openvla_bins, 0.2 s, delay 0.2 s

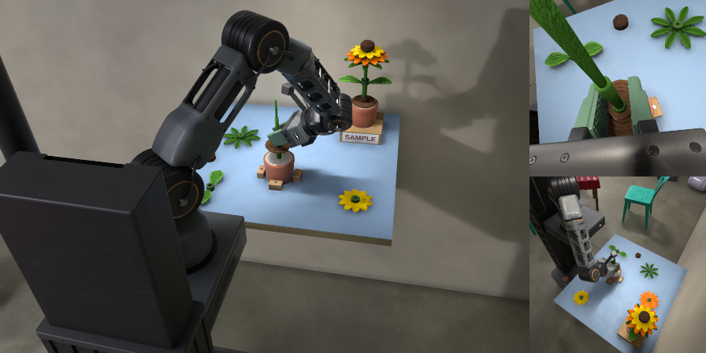R 33 -105 1313, -74 24 63, 40 -59 70, 24. Base. Camera 1668, -6 -78 -62

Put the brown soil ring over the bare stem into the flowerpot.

128 134 133 128 128 128 65 128 128 128
